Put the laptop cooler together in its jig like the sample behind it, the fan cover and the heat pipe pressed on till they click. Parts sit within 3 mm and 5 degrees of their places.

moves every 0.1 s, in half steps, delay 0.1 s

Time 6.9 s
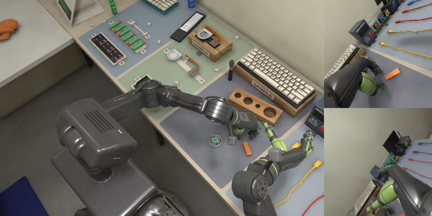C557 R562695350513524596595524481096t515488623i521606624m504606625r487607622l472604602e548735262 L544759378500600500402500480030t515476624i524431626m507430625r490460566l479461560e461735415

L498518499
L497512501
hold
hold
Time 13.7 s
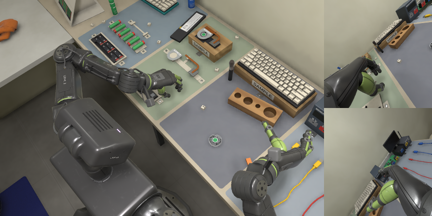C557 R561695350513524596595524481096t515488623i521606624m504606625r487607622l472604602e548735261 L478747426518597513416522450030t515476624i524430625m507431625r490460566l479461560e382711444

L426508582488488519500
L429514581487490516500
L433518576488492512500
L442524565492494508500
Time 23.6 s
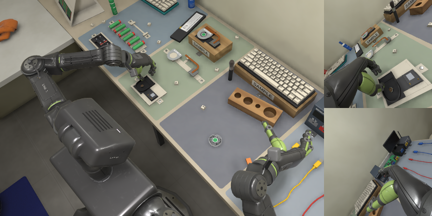C557 R561695350513524596595524481096t515488623i521606624m504606625r487607622l472604602e548735261 L451757454500600500422500438030t515476624i524430625m507431625r490460566l479461560e356711433

L524482475503502499500
L541478454505504498500
L554480440507506494500
L563482429510508491500
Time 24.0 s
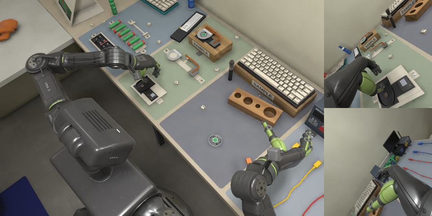C557 R561695350513524596595524481096t515488623i521606624m504606625r487607622l472604602e548735261 L458754447502600502420503440030t515476624i524430625m507431625r490460566l479461560e360711435

L568486422512510488500e564498534
L569488419511510483500e572496530
L569488419512510481500e583498529
L569490419510512482500
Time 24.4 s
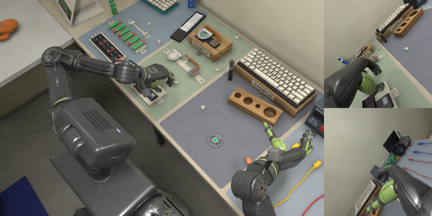C557 R561695350513524596595524481096t515488623i521606624m504606625r487607622l472604602e548735261 L473751431512599511417516446030t515476624i524430625m507431625r490460566l479461560e374711442

L570490421505512483500
L570492421502512486500
L570494421500512489500
L570494421499512493500e610504501
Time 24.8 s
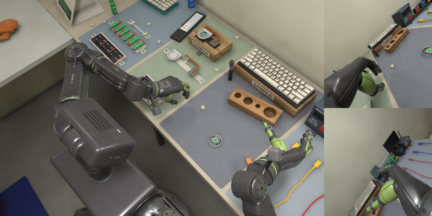C557 R561695350513524596595524481096t515488623i521606624m504606625r487607622l472604602e548735261 L489749414524596513415528454030t515476624i524430625m507431625r490460566l479461560e395713447

L570494423495514496500e609498490
L570494423495514496500
L570494423496512498500
L571492424495512502500
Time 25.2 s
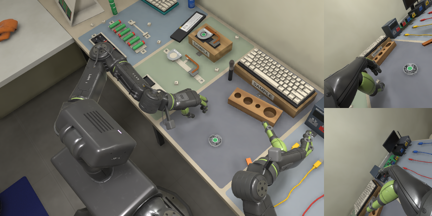C557 R562696350513524596595524481096t515488623i521606624m504606625r487607622l472604602e548735262 L505748398528596508412529462030t515476624i524430625m507431625r490460566l479461560e418714445

L572496422495512507500e602490459
L572498422495512513500e598482454
L572496422495512517500
L571500424496512520500
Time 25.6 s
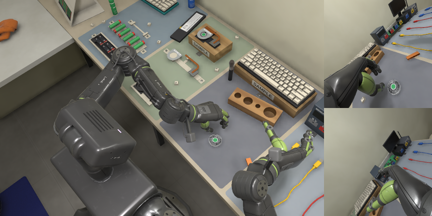C557 R562695350513524596595524481096t515488623i521606624m504606625r487607622l472604602e548735261 L521748381521598503407521469030t515476624i524430625m507431625r490460566l479461560e441712437

L571500424498512521500
L571502424498510521500
L567504429499508517500e571474419
L556508439500506511500e554468429
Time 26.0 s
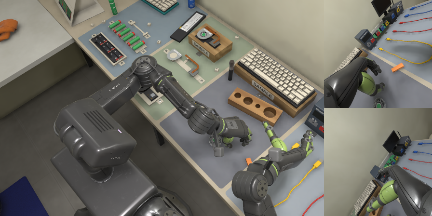C557 R562696350513524596595524481096t515488623i521606624m504606625r487607622l472604602e548735262 L536749365505600500403505476030t515476624i524430625m507431625r490460566l479461560e460710421

L544510452501504507500e541482439
L529514469501504503500e526496459
L514514482e514506478
L504508495
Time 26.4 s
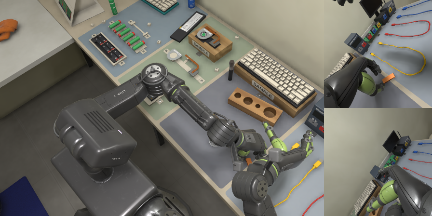C557 R562695350513524596595524481096t515488623i521606624m504606625r487607622l472604602e548735262 L545752356500600501402500480030t515476624i524430625m507431625r490460566l479461560e469706408

hold
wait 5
L496498500
hold
hold
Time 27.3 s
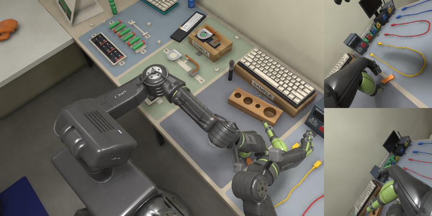C557 R562695350513524596595524481096t515488623i521606624m504606625r487607622l472604602e548735262 L546753355500600500402500480030t515476624i524430625m507431625r490460566l479461560e470706408

hold
L496514500
L495532502
L497542503
L497540501
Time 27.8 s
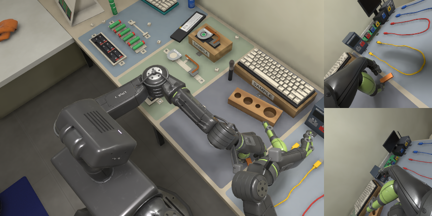C557 R562695350513524596595524481096t515488623i521606624m504606625r487607622l472604602e548735262 L545756355500600500402500480030t515476624i524430625m507431625r490460566l479461560e470708408

L498530499
L496520498
L498508499
hold
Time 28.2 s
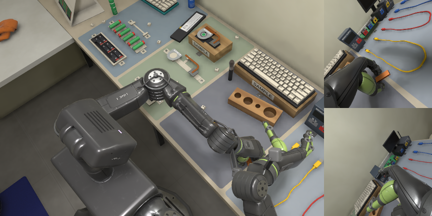C557 R562695350513524596595524481096t515488623i521606624m504606625r487607622l472604602e548735262 L545763355500600500402501480030t515476624i524430625m507431625r490460566l479461560e470713408

hold
Li500499500
Lt501495499i500501500m500502499r500500499l500500499
L498500499t501491499i499504500m499504499r500500497l501500497
L498498499500500500500t501489498i499505499m499505499
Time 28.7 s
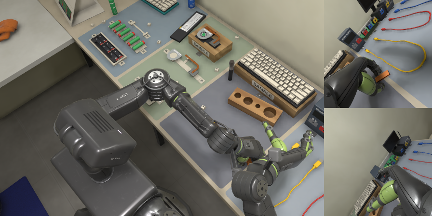C557 R562695350513524596595524481096t515488623i521606624m504606625r487607622l472604602e548735262 L545763355500600500402500480029t515475624i524431625m507432625r490460566l478461559e470713408

Lt501491498i500504499m500504499r500500497l501499497
Lt500494498i500504499m500504499r500500497l501500497
Lr500500497l500500498
Lt500497500m500503500r500500497l500500498
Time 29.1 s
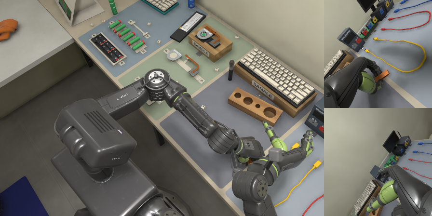C557 R562695350513524596595524481096t515488623i521606624m504606625r487607622l472604602e548735262 L546763355500600500402500480014t516465622i523436624m506437624r490460561l479461555e470713408

Li500502500r500500497l500500498
Lt500496499l500499498
Lt500495499i500503500m500504499r500499498l500499498
Li500504500
Lt500495499l500499499
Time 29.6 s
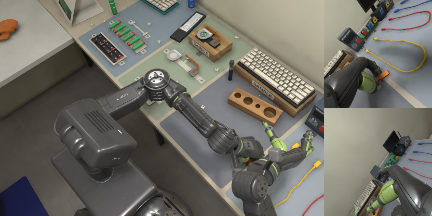C557 R562695350513524596595524481096t515488623i521606624m504606625r487607622l472604602e548735262 L546763355500600500402500480013t516465623i523437625m506438624r490460558l479460552e470713408

Lt500494498m500504499r499499499l500499499
Lt500493498i499504499
Lm500505499r500499499
Lr500498499
L498496499
L498492499
L497486501
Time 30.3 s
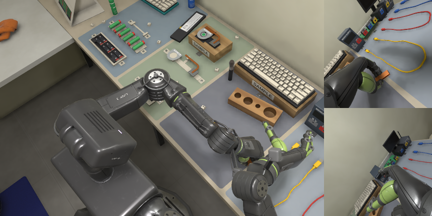C557 R562695350513524596595524481096t515488623i521606624m504606625r487607622l472604602e548735262 L546763355500600500402500480012t516465623i523438625m507438625r490457556l478458551e470713408

L497480501t501492498
L497472501
L496470498e501482498
L496480498e502482496
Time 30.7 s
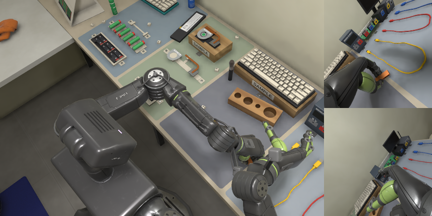C557 R562695350513524596595524481096t515488623i521606624m504606625r487607622l472604602e548735262 L546759355500600500402500480012t516465623i523438625m507439625r490457556l478458551e470711408

hold
L497498501
hold
L497496503
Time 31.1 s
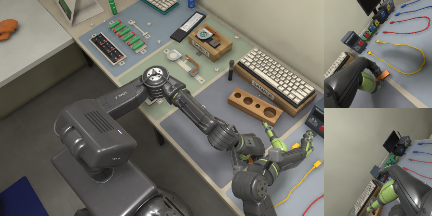C557 R562695350513524596595524481096t515488623i521606624m504606625r487607622l472604602e548735262 L545757355500600500402500480012t516465623i523438625m507439625r490457556l478458551e470709408

L489488511
L477478523499498497500
L459472541499496493500
L440472559500494489500
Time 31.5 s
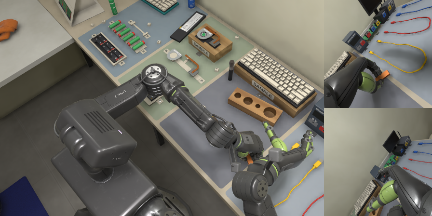C557 R562695350513524596595524481096t515488623i521606624m504606625r487607622l472604602e548735262 L544755357501600500402501479012t516465623i523438625m507439625r490457556l478458551e468708411

L428476572500492485500
L424480576502490481500e423498580
L421484577503490477500e413496576
L420486577503490477500
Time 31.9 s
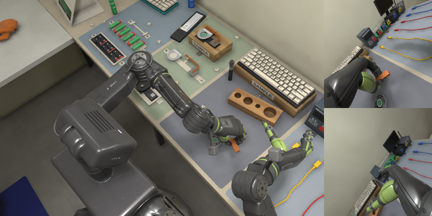C557 R562695350513524596595524481096t515488623i521606624m504606625r487607622l472604602e548735262 L530750372512599500404512474012t516465623i523438625m507439625r490457556l478458551e454707427

L420490577504488480500
L421490577504488484500
L423492580506488492500e402502541
L423492578506488496500e398492535
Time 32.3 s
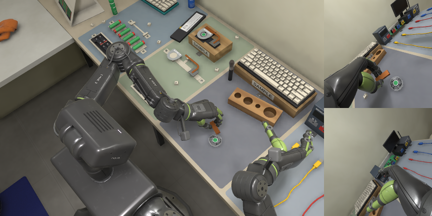C557 R562695350513524596595524481096t515488623i521606624m504606625r487607622l472604602e548735262 L514748388527596505410527467012t516465623i523438625m507439625r490457556l478458551e433709440

L426494577504488500500e395490527
L425496579504486502500
L423496578505486504500
L423496578504488506500
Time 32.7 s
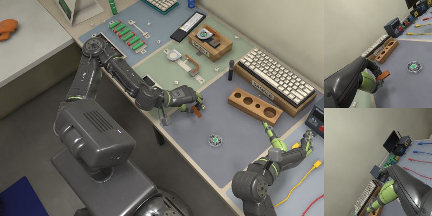C557 R562696350513524596595524481096t515488623i521606624m504606625r487607622l472604602e548735261 L498747405528595511414530459012t516465623i523438625m507439625r490457556l478458551e410708446

L425498579502488510500
L427498580499488513500e391492486
L427500580496488516500e401490478
L429502581493488517500
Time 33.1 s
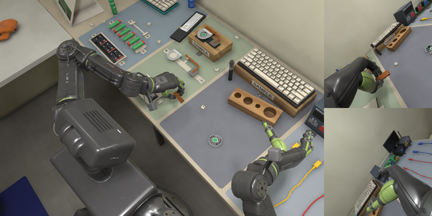C557 R561695350513524596595524481096t515488623i521606624m504606625r487607622l472604602e548735261 L481747422521597514416525452012t516465623i523438625m507439625r490457556l478458551e386708445

L429506581490488518500
L429508581488490519500
L430514579487490516500
L434518574488492512500t500491497i500504499m499505498
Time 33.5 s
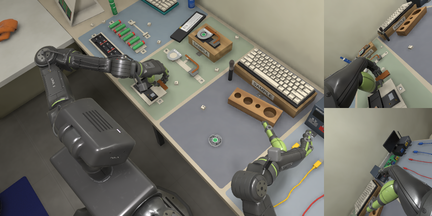C557 R561695350513524596595524481096t515488623i521606624m504606625r487607622l472604602e548735261 L465748439507599508418510444012t516465623i523438625m507439625r490457556l478458551e367708439

L444524561492494508500
L456526547496494505500
L472528530497496503500
L487524514499498502500
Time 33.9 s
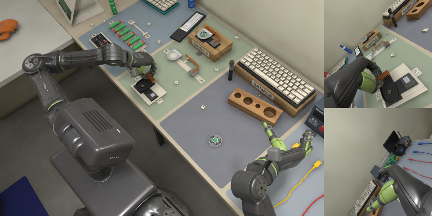C557 R561695350513524596595524481096t515488623i521606624m504606625r487607622l472604602e548735261 L453753452501600501421501439012t516465623i524438625m506439625r490457556l478458551e357710433

L496514505
hold
hold
hold
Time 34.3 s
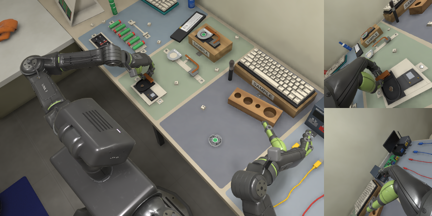C557 R561695350513524596595524481096t515488623i521606624m504606625r487607622l472604602e548735261 L451757454500600500421500438012t516465623i524438625m506439625r490457556l478458551e356711432

hold
hold
L503498497
hold
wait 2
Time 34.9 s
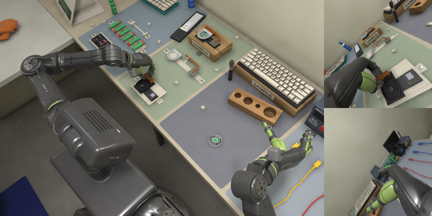C557 R561695350513524596595524481096t515488623i521606624m504606625r487607622l472604602e548735261 L451757453500600500421500438012t516465623i524438625m506439625r490457556l478458551e356711433

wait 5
L501500498494502493500
L501502498488504486500
L498508499491502485500
L498512499497500488500
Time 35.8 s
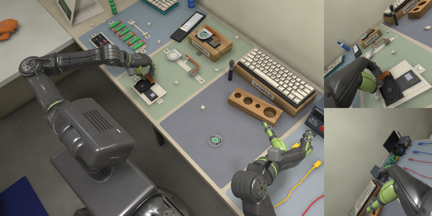C557 R561695350513524596595524481096t515488623i521606624m504606625r487607622l472604602e548735261 L452757453506600495420502440012t516465623i524438625m506439625r490457556l478458551e354711431

L496510498502500490500
L496506498504500491500
L497502501
L497500503503500499500
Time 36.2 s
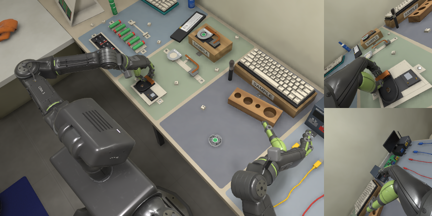C557 R561695350513524596595524481096t515488623i521606624m504606625r487607622l472604602e548735261 L451760453513599496421508440012t516465623i524438625m506439625r490457556l478458551e351711429

L499500502507500505500
L502502496513500510500
L504504495512498512500
L502506494509498508500
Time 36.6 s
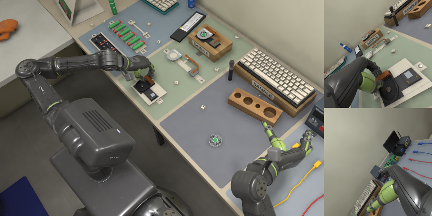C557 R561695350513524596595524481096t515488623i521606624m504606625r487607622l472604602e548735261 L451760453509600503420509440012t516465623i524438625m506439625r490457556l478458551e351711429

L500504496507500505500
L496502494
L496500494499500502500
L497500497497500503500
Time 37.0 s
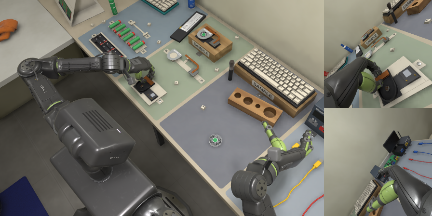C557 R561695350513524596595524481096t515488623i521606624m504606625r487607622l472604602e548735261 L451761452505600506420508440012t516465623i524438625m506439625r490457556l478458551e353712430

L498500499495500507500
L498502499492500508500
Lt500498500
Lt500498500i499504499
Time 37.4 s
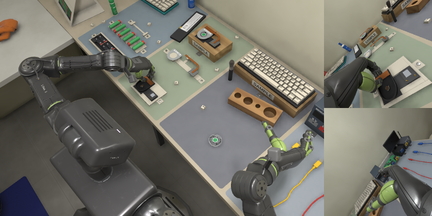C557 R561695350513524596595524481096t515488623i521606624m504606625r487607622l472604602e548735261 L451761452502600503420503440006t516460621i523438625m506439625r490457556l478458551e354711431

L499504497499500502500
hold
hold
L496496498
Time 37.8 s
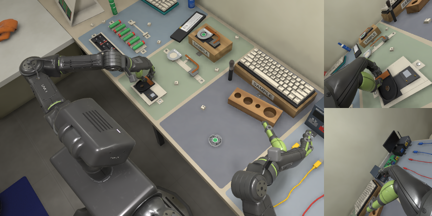C557 R561695350513524596595524481096t515488623i521606624m504606625r487607622l472604602e548735261 L451761452501600503420503440006t516460622i523439625m506440625r490457556l478458551e355711432

L496488498
L497482497t500496499i500504499m500505499
L499482497t500502501i500501500m500502500
L498486499r500501502l501500501
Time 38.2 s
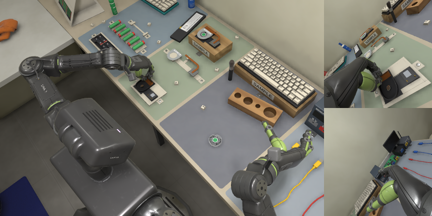C557 R561695350513524596595524481096t515488623i521606624m504606625r487607622l472604602e548735261 L451758452501600502420502440000t516457621i523442624m506443624r490457556l478458551e354711432

L500494500t500501500i500501500m500501500l501501502
Lt499502502i501501501m501502501r500502510l501503508
Li501501501
Lt499500502i501502501m500503501r500501506
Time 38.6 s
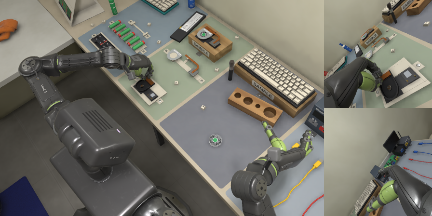C557 R561695350513524596595524481096t515488623i521606624m504606625r487607622l472604602e548735261 L451757452501600502420502440002t515461623i523443625m506444625r490459563l479461556e354711431

Lt500497500i500504500m500504500
Lt500496500i500505500m500504500
Li500505500
Lt500496499i499502499m500502499l500499500
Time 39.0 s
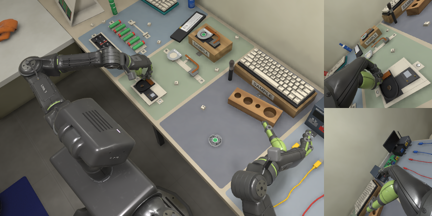C557 R561695350513524596595524481096t515488623i521606624m504606625r487607622l472604602e548735261 L451757452501600502420502440000t515459624i524447626m506448625r490460566l479462559e354711432

Lt501491497i499503498m499504498r500500498l500499498
Lt501490497i499503499m499505498r500500497l501500497
L500498500t500496499i500501500m500502499r500500497l501500497
L501498503497502492500m500502499r500500497l500500498
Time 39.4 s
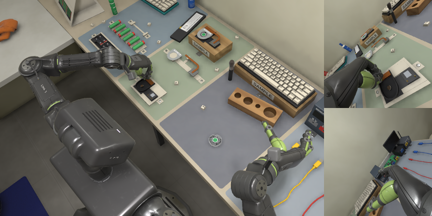C557 R561695350513524596595524481096t515488623i521606624m504606625r487607622l472604602e548735261 L451757452501600502420502440000t515456624i524448625m506449625r490460564l479461557e354711432

L502496505495502485500
Lr500499498l500499499
L499498502
hold
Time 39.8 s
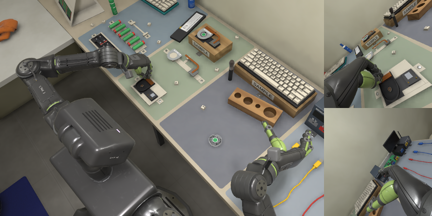C557 R561695350513524596595524481096t515488623i521606624m504606625r487607622l472604602e548735261 L451757453508600500420506440000t515457624i524448625m506449625r490459561l479460555e352711430

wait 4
L501498498
hold
L501492498
L500486500
hold
hold
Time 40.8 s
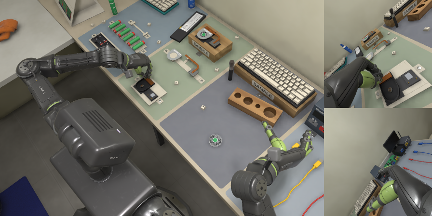C557 R561695350513524596595524481096t515488623i521606624m504606625r487607622l472604602e548735261 L451756453507600500420506440000t515457624i524448625m506449625r490459561l479460555e352711430

hold
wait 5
L499498502498502490500
L498498504497504481500
L498498506497504477500
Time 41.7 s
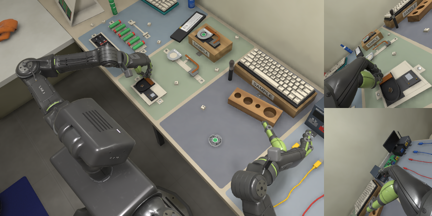C557 R561695350513524596595524481096t515488623i521606624m504606625r487607622l472604602e548735261 L451755453510600500420508441000t515457624i524448625m506449625r490459561l479460555e351711429

L499498506497504477500
L499500506496506479500
L499500506496506479500
L498504504495502481500
